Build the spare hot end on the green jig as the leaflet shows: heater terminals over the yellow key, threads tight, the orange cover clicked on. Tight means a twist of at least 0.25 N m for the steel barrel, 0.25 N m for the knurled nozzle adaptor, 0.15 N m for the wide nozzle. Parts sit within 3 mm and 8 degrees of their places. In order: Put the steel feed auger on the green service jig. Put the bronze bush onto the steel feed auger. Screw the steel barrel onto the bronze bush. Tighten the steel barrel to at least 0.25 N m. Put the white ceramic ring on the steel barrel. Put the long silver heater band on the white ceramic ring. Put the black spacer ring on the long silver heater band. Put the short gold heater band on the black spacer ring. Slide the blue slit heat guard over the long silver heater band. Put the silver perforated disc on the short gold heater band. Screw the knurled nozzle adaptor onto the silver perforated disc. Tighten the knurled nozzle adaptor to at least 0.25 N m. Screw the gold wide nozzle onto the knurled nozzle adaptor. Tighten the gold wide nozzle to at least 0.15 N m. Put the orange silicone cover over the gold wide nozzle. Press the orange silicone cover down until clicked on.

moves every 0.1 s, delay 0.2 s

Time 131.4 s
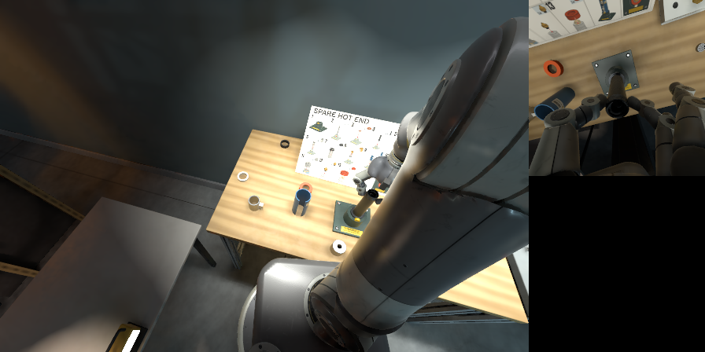C555 R589653337500600500581500441033t500471676i530596676m500528678r470596675e542523274 E504555

Ri500520488m500509500r500520489
Ri500522486r500516490
Rt500497500i500515489r500514489
Rt500497500i500509493m500503500r500510492
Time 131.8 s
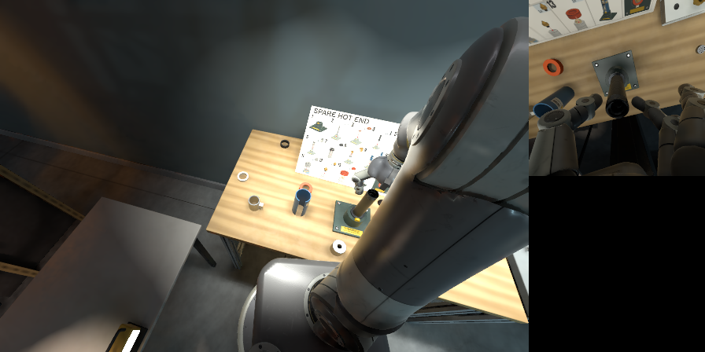C555 R589653337500600500582499443053t500461676i530611668m500537678r470612667e542523274 E504555

R500491500t500497500i500504496m500503500r500508494
R499481500i500505496r500504497
R495473501500500501500i500504496
R491467504e530501462
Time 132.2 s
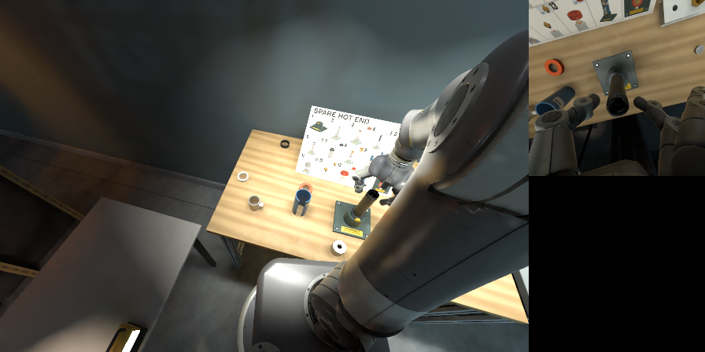C555 R589650337501600500582499443059t500458676i530621660m500540678r470624657e544523271 E504555

R480470509
R465482516500499500500r500501499
R454494522
R451502523499499500500
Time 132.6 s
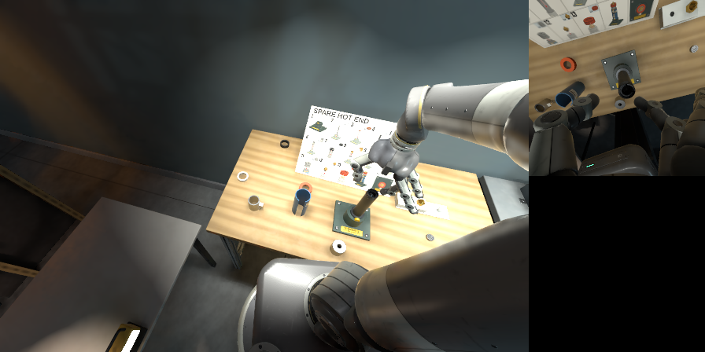C555 R582637340500600501582500443060t500457676i530625657m500541678r470624658e556523256 E504555

R451508523r500502498
R451511523500499501500
R452513522
R453514522501499501500
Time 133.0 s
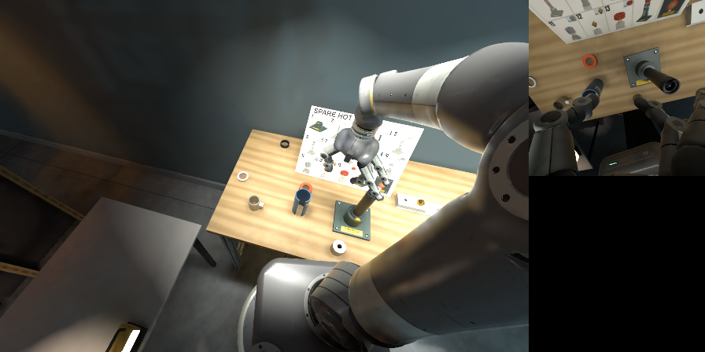C555 R564638349501600500583499444060t500457676i530625656m500541678r470623659e549522263 E504555

R453516522
R453518522501499501500e464507526
R454519521
R454519521501499501500
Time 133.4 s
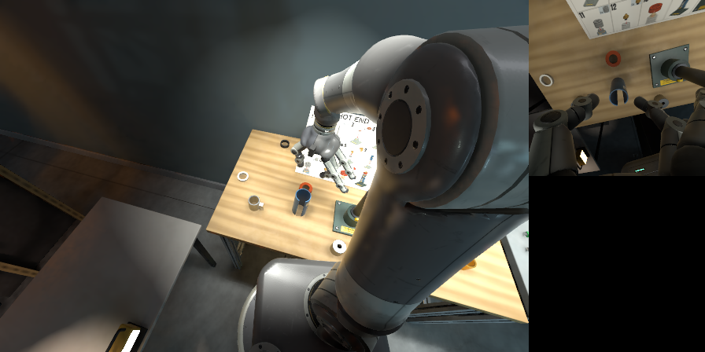C555 R540645360500600499583499445060t500457676i530625656m500541678r470623659e536524275 E504555

R456520521
R456522522501499501500
R456523522
R457524521501499501500
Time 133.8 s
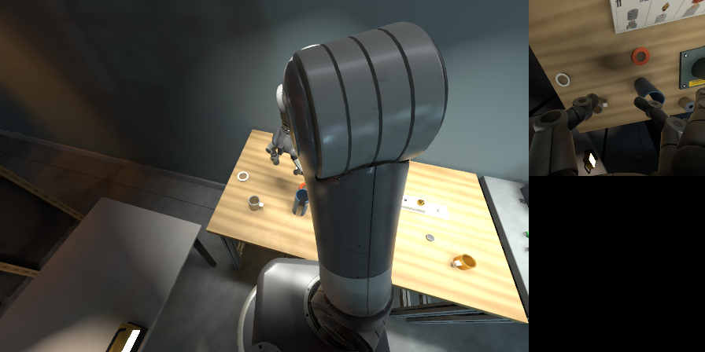C555 R519654369500600499584499446060t500457676i530625656m500541678r470623659e520529286 E504555

R458525520
R458527520501499501500
R459529520
R461531520
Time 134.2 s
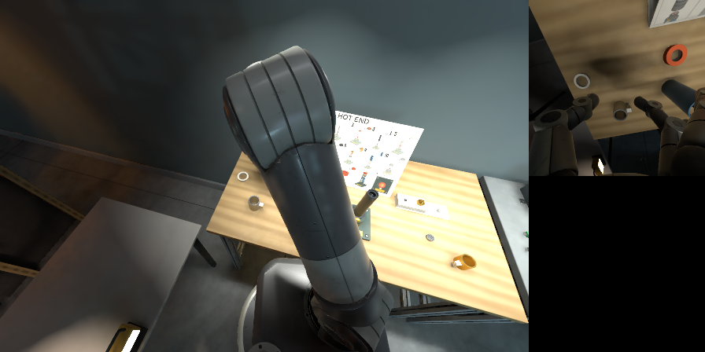C555 R502664377500600499585499447060t500457676i530625656m500541678r470623659e506538297 E504555

R464534518501499501500
R468537516
R476534512
R487527507
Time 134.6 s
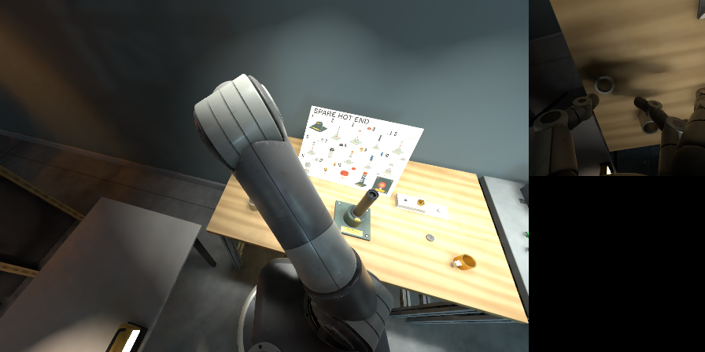C555 R482680386500600499585499448060t500457676i530625656m500541678r470623659e494551306 E504555

R496517503
hold
R501501500
hold
